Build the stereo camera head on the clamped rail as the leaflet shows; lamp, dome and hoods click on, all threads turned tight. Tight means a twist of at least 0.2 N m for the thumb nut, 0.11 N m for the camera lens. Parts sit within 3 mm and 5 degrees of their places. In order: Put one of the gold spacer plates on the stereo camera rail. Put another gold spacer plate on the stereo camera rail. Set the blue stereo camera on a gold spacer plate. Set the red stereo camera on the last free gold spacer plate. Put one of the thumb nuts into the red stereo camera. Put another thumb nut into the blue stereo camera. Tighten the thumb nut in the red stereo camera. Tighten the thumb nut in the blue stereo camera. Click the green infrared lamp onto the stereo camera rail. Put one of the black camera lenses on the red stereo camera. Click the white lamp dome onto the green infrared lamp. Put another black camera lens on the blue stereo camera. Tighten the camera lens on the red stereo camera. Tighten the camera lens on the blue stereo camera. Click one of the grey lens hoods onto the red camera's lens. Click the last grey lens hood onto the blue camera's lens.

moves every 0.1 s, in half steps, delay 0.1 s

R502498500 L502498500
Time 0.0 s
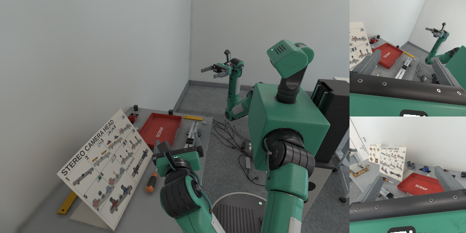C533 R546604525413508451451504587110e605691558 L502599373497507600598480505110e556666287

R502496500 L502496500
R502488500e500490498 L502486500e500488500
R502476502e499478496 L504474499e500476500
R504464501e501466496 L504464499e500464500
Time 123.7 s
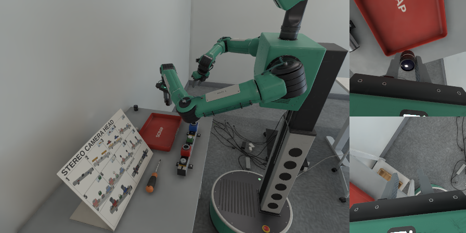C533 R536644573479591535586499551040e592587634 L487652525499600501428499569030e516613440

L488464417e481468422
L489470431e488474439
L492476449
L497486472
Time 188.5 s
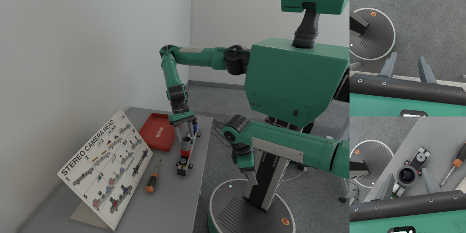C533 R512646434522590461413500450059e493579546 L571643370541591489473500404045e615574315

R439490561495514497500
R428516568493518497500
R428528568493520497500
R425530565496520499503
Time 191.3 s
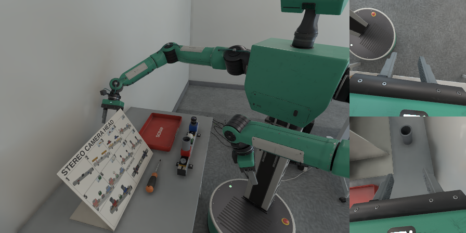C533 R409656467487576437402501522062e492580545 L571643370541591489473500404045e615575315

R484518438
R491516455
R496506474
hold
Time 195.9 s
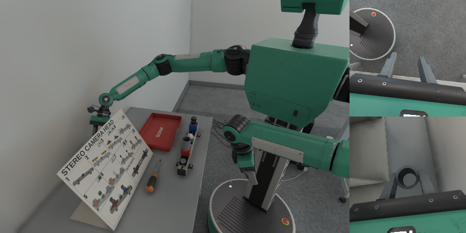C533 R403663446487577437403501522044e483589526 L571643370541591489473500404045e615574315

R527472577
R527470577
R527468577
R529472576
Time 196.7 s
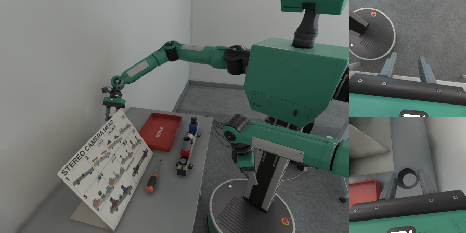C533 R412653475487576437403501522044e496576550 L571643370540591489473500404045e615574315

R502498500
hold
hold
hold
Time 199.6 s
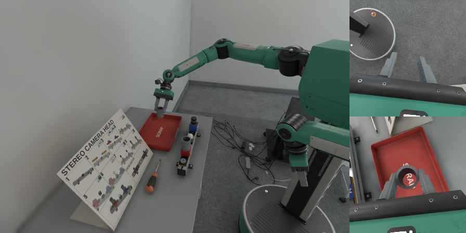C533 R477652500476576440408502539044e573576559 L615643368538591482457500410045e649574306

hold
hold
hold
R525486492500504500500
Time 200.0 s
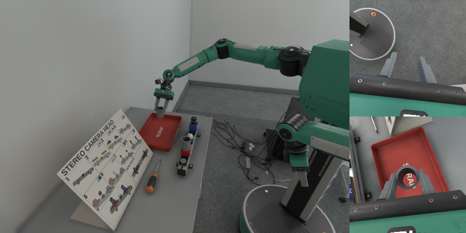C533 R476653500476576440408502539044e573576559 L615643368538591482457500410045e648574306

R548474482500506500500
R569464477500510502500
R580458471500514500500
R584456468500518500500
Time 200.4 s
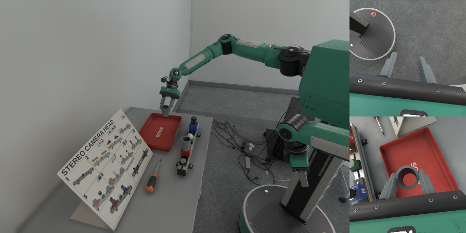C533 R487648497472577442411501545044e579570564 L615643368538591482457500410045e649574306

R584456466500518500500
R584456468498520500500
R584456468498520500500
R586458468500518500500e540446510
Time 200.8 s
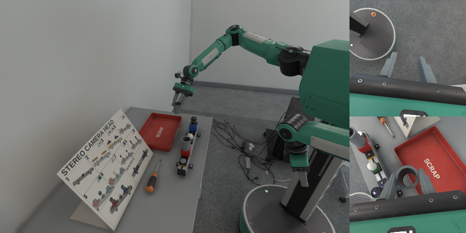C533 R504639490464577447418500557044e591559570 L615643368538591482457500410045e648575306

R588462467500518498500e535450504
R582482468500516498500e525462502
R570506472500514498500
R544528483
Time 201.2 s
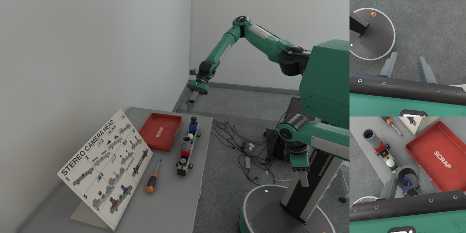C533 R522634484458578453426500567044e600547572 L615643368538591482457500410045e648574306

R515538493498504500500
R504526497
R502508500
R504498501
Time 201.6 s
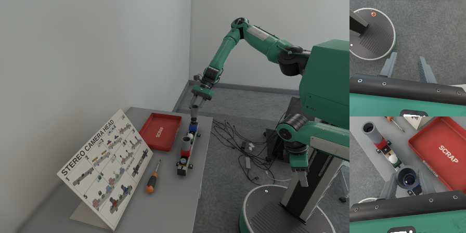C533 R525640482456577454428501570044e598550572 L614643368538591482456500410045e648575306

hold
hold
hold
R502500500
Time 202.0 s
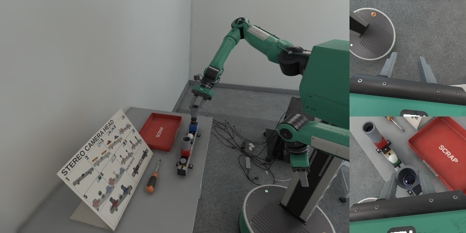C533 R525640483456577454428501570044e598550572 L615643368538591482457500410045e648574306

R502500500
hold
hold
R501504496
R501510492502500500500
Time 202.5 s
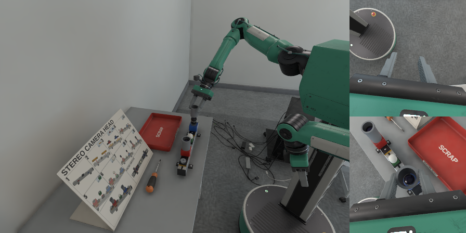C533 R525640483456577454428501570044e598550572 L615643368538591482457500410045e648574306

R501510492
R501510496
R504508499
R504510501
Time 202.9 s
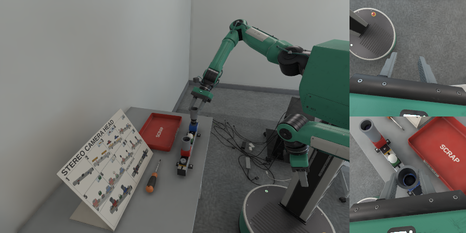C533 R524643481456578455428500570044e596552571 L615643368538591482457500410045e648574306

R504518499
R504526499
R502528500
R502524500
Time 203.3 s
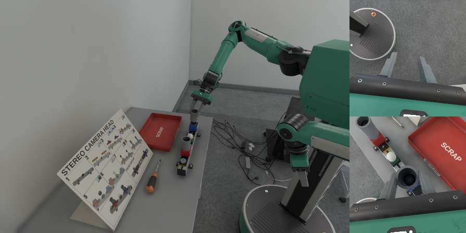C533 R525647482456578455428500570044e595554571 L615643368538591482457500410045e648574306

R504518499
R504512499
R504510499
R504510499
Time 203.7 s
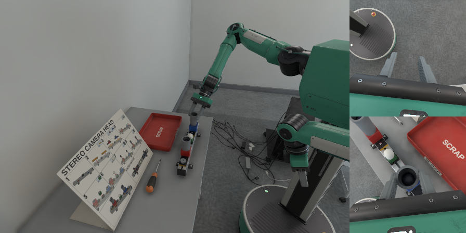C533 R524652482456578455428500570044e593557570 L615643368538591482457500410045e648574306

hold
R502500500
hold
hold
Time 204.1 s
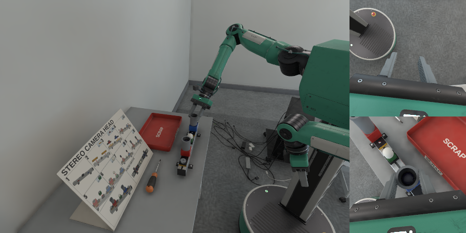C533 R524653482456578455428500570044e592558570 L615643368538591482457500410045e648574306

R504504499
R502512500
R502516500
R502522500
R502524500
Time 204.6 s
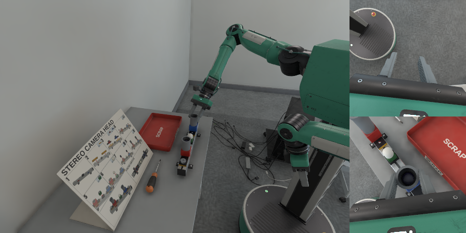C533 R524654482455577454428500570044e592559570 L615643368538591482457500410045e648574306

hold
hold
hold
R502510500
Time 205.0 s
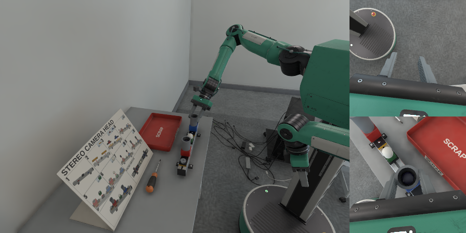C533 R524655482455577454428500570044e592559570 L615643368538591482457500410045e648575306

R502504500502500498500
R502500500
R502496500
hold
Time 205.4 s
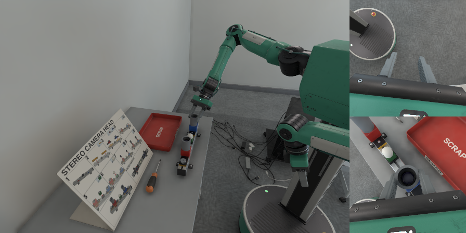C533 R524655482456577455428500570044e592559570 L615643368538591482457500410045e648575306

R502494500
hold
hold
R502494500500500500515
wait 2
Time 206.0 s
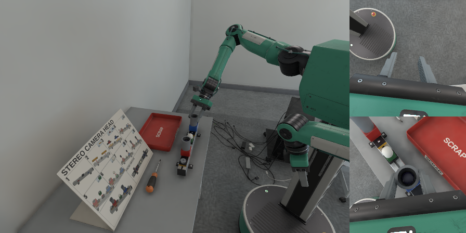C533 R524654482456578455428500570059e592558570 L615643368538591482457500410045e648574306

hold
R504488499
R504468499
R511444508
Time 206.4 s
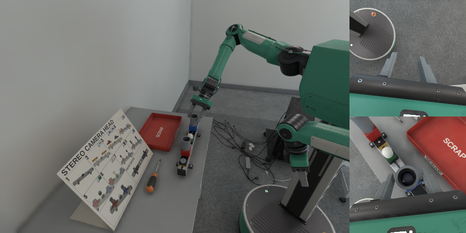C533 R524654482456578455428500570059e592558570 L615643368538591482457500410045e648574306

R524424520
R535414531
R543410538
R543412542
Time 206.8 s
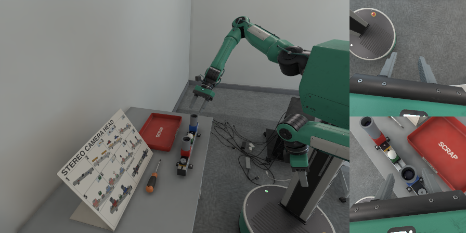C533 R528639486456578455428500570059e602546572 L615643368538591482457500410045e648574306

R544416544500500502500
R539426538
R533442531
R524464520
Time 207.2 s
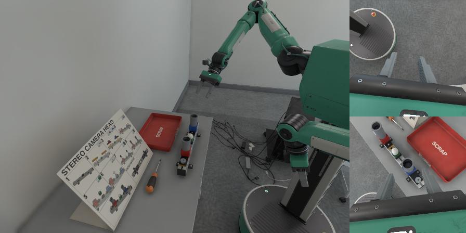C533 R537622495455578455428499570059e620526570 L615643368538591482457500410045e648574306

R510482511
hold
R502500498
hold
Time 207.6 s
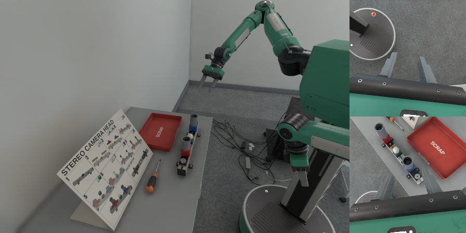C533 R539617497456577455428500569059e628528572 L615643368538591482457500410045e648575306

hold
hold
hold
hold
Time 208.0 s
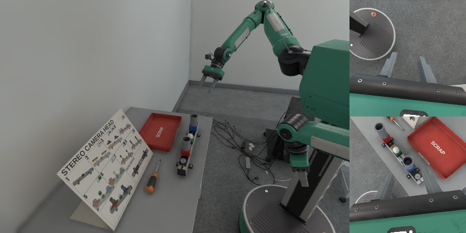C533 R539617497456578455428500569059e628528572 L615643368538591482457500410045e648575306

hold
hold
hold
hold
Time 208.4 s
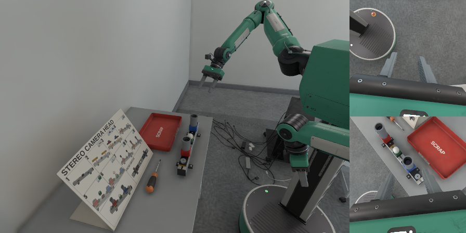C533 R539617497456578455428500569059e628528572 L615643368538591482457500410045e648575306

hold
hold
hold
hold
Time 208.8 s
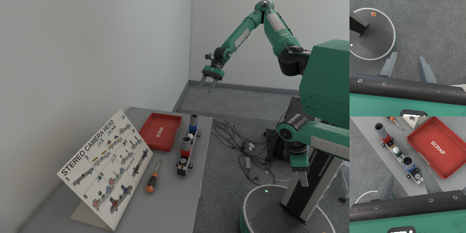C533 R539617497456578455428500569059e628528572 L615643368538591482457500410045e648575306

done
